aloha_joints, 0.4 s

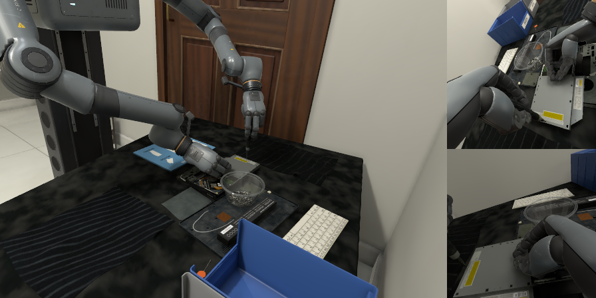R joints 35 13 -81 75 150 44 -26, 470 158 533, 25 74 -63, 95 -32 1, 0, tips 17 42 123, 24 54 125, 6 44 71, -13 41 63. L joints 5 68 -39 113 59 -33 -11, 478 272 621, 4 3 -100, -69 72 -1, 8, tips 16 -34 123, 25 -58 124, 6 -59 124, -14 -43 56. Torso joints 527. Base. Camera 883 -468 960, -50 74 -44, 81 59 7
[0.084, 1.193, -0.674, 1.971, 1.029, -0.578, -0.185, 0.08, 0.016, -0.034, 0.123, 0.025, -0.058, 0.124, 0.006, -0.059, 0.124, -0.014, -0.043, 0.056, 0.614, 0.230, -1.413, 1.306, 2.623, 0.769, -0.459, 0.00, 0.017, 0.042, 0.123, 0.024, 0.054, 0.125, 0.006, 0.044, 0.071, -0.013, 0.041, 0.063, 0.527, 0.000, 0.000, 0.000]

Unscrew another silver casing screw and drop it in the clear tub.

[-0.170, 0.726, -0.460, 1.995, 0.107, -0.946, 0.657, 0.00, 0.022, -0.070, 0.106, 0.023, -0.040, 0.116, 0.006, -0.040, 0.113, -0.013, -0.042, 0.057, 0.613, 0.229, -1.413, 1.302, 2.622, 0.768, -0.459, 0.00, 0.016, 0.043, 0.122, 0.024, 0.052, 0.124, 0.006, 0.044, 0.072, -0.013, 0.041, 0.063, 0.526, 0.000, 0.000, 0.000]
